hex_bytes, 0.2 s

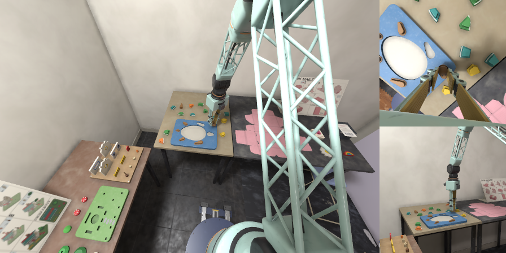R 174 746 689, 0 100 2, 87 -1 49, 31. Base. Camera 1582, 0 76 65, 100 0 0

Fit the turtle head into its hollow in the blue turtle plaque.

6C067D83F7F480C465D75800800800
